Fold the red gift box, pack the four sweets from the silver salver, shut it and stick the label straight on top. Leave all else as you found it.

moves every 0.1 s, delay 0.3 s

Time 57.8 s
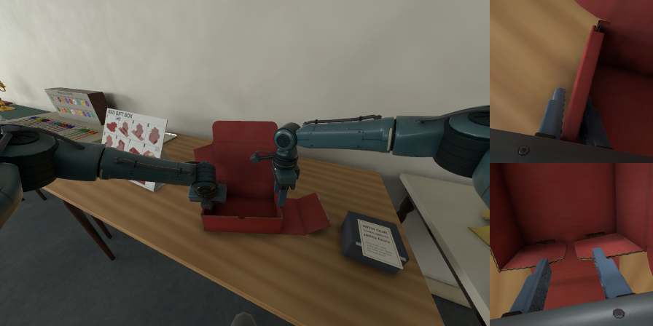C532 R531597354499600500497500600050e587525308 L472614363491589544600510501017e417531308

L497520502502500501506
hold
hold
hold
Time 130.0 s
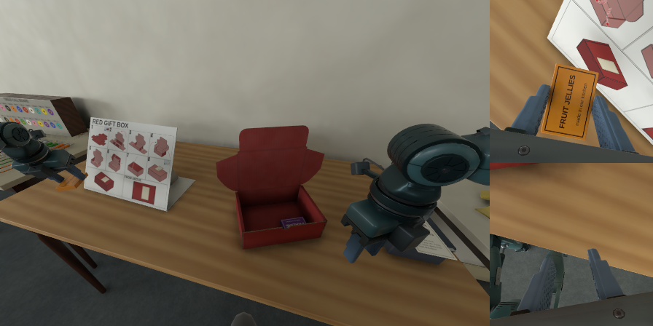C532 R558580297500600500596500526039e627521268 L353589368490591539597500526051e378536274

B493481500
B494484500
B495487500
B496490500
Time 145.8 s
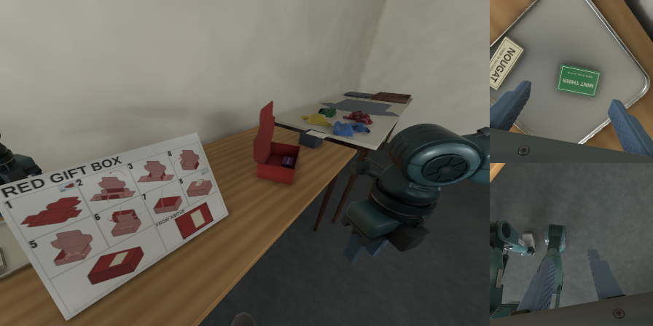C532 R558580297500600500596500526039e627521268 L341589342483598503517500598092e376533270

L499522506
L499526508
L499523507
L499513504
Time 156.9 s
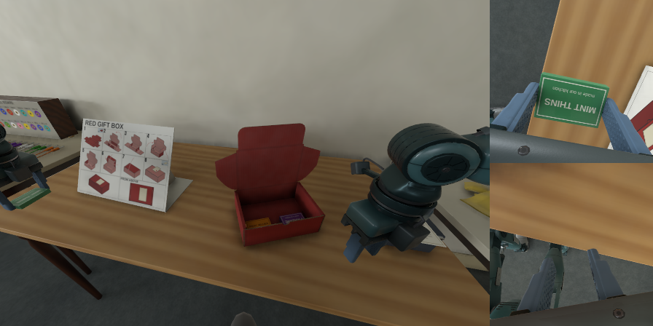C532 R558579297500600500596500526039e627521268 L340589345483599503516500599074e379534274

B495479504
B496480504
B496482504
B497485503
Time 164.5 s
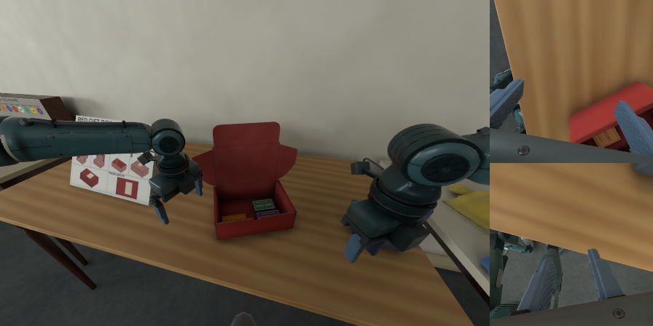C532 R558579297500600500596500526039e627521268 L452589337493600506547498588108e393524290

L437500517500478498500
L437500517500478499500e489506487
L437501517500478499500e493504491
L437500517500478498500e496504495
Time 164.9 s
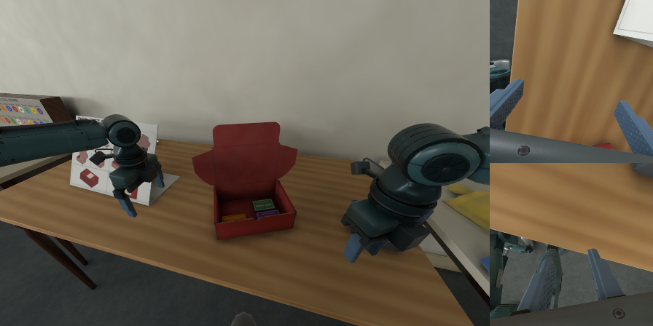C532 R558580297500600500596500526039e627521268 L424589345495600502515498599108e384528281

L437500516500479498500e500504502
L441500516500480499500
L448501515500482499500
L459500513500486499500
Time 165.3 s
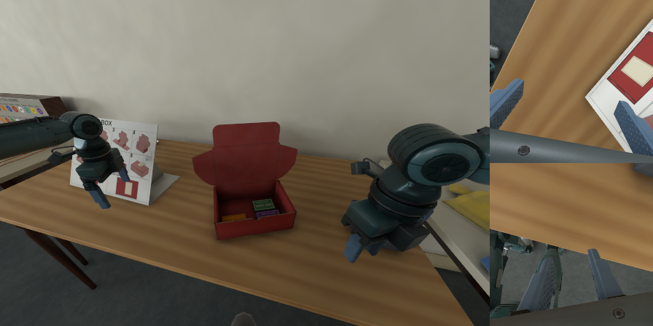C532 R558580297500600500596500526039e627521268 L396589352498600501481499598108e382530279

L471500509500490500500
L485500505500495500500
hold
hold
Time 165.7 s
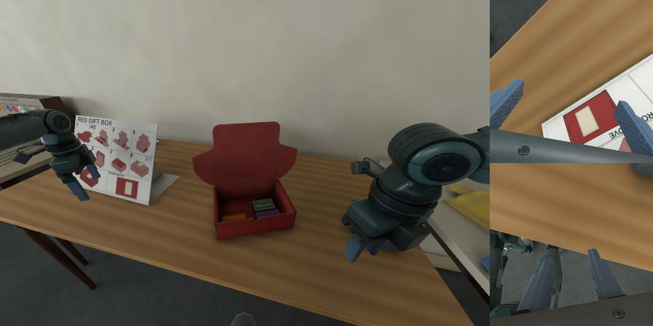C532 R558579297500600500596500526039e627521268 L375589358500600500457500590108e385532284

hold
hold
B501502500
B502505500
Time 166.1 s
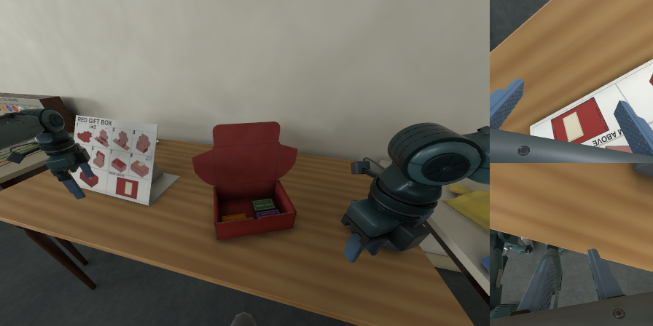C532 R558579297500600500596500526039e627521268 L373589359500600500455500589108e386532285

B502509500
B503513500
B505517500
B506521500
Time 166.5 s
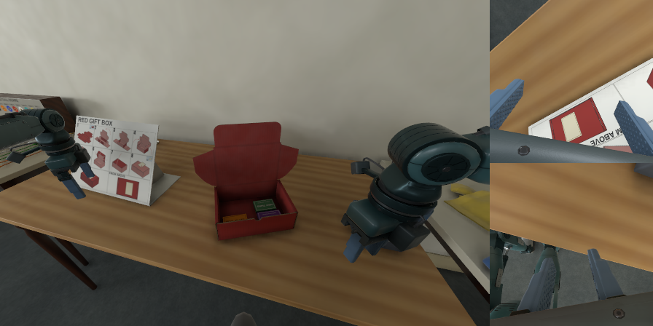C532 R558579297500600500596500526039e627521268 L373589359500600500455500589108e386532285

B507524500
B508526500
B508528501
B509531501
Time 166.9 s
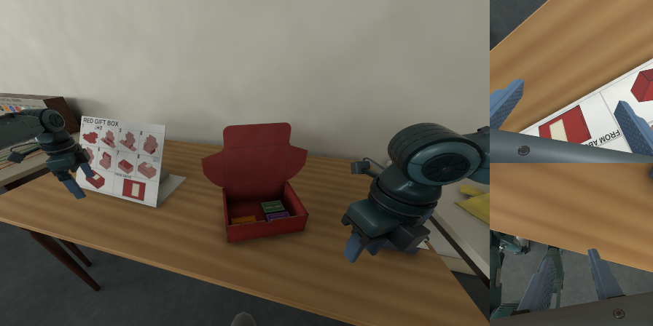C532 R558579297500600500596500526039e627521268 L373589359500600500455500589108e386532285

B510533500
B510535500
B510536500
B511537500
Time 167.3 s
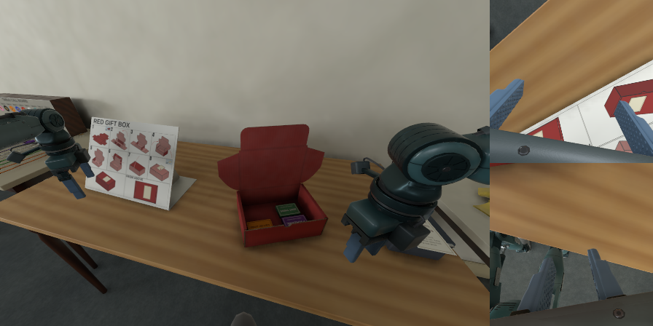C532 R558579297500600500596500526039e627521268 L373589359500600500455500589108e386532285

B511538500
B511538501
B511537501
B511537500
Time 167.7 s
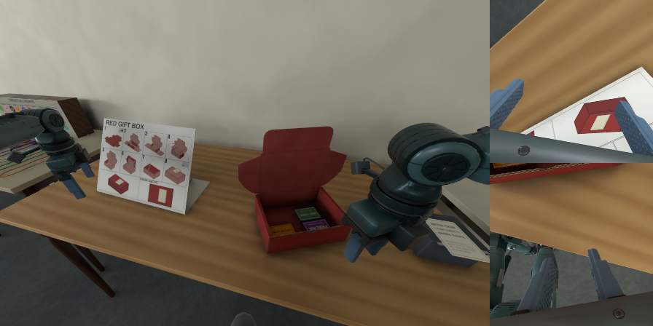C532 R558579297500600500596500526039e627521268 L373589359500600500455500589108e386532285

B510536500
B510534500
B509533500
B509531500
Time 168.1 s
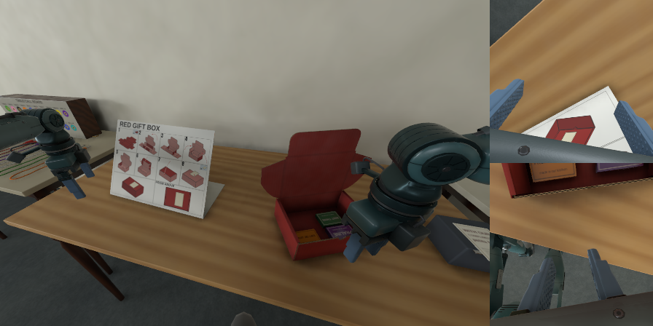C532 R558579297500600500596500526039e629521267 L373589359500600500455500589108e388532284

B508528500
B508525500
B507523501
B506520501
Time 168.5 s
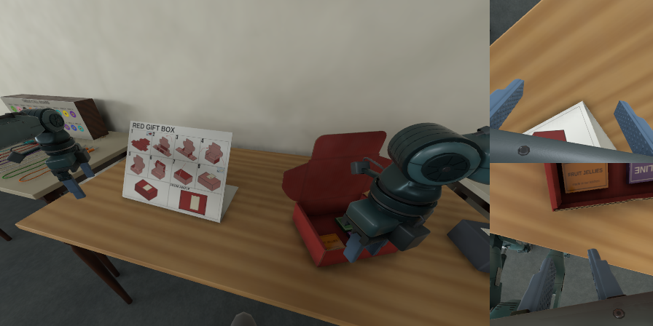C532 R558579297500600500596500526039e627521268 L373589359500600500455500589108e386532285

B504516500
B503512500
B502508500
B502505500
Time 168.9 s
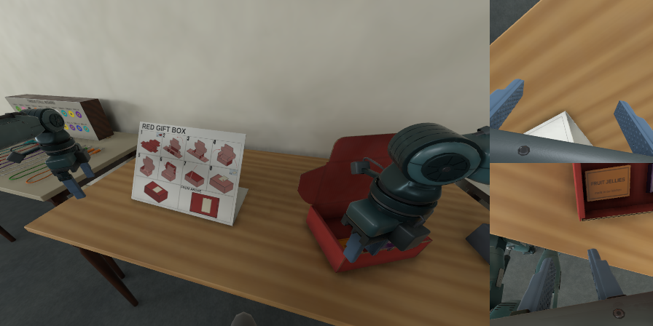C532 R558579297500600500596500526039e627521268 L373589359500600500455500589108e386532285

hold
B501503498
B501506495
B503510491
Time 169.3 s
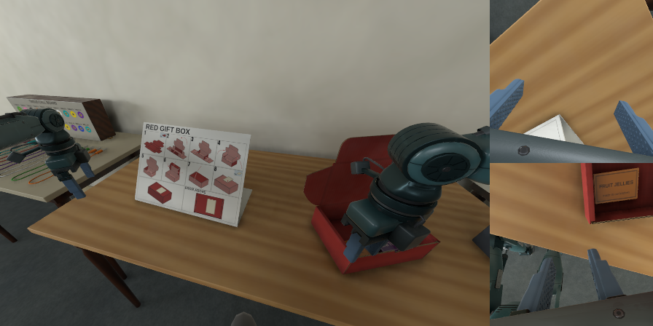C532 R558579297500600500596500526039e627521268 L373589359500600500455500589108e386532285

B504514489
B505517486
B506520483
B507523481
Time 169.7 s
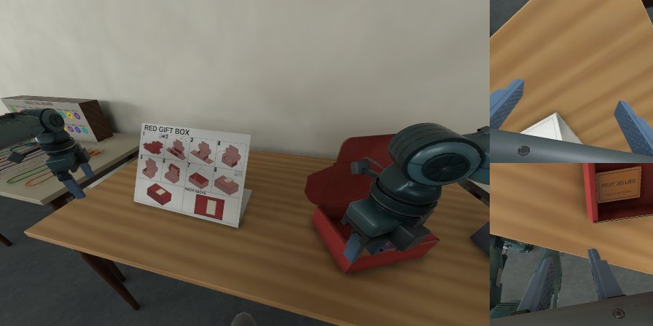C532 R558579297500600500596500526039e627521268 L373589359500600500455500589108e386532285

B508526479
B508529477
B509531475
B510533473
